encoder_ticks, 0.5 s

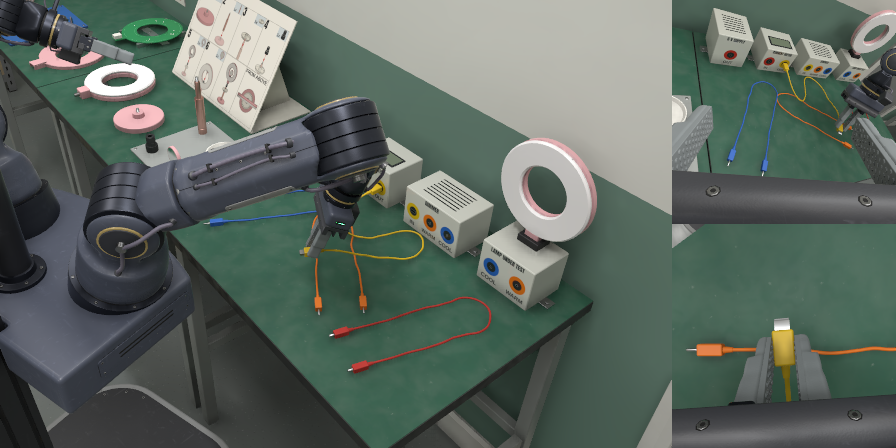R joints 52 48 42 102 -44 63 -119, 384 -292 77, -26 27 -93, 73 69 0, 16. L joints -4 -10 -18 138 68 41 84, 372 143 345, 58 -70 -41, -57 -72 40, 110. Torso joints 533. Base. Camera -419 -875 934, 65 43 -63, 57 -82 2
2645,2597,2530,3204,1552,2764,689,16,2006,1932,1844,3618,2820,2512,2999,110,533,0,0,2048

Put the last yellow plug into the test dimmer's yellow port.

2680,2558,2516,3173,1663,2651,945,0,2006,1929,1846,3617,2816,2511,3005,110,532,0,0,2048
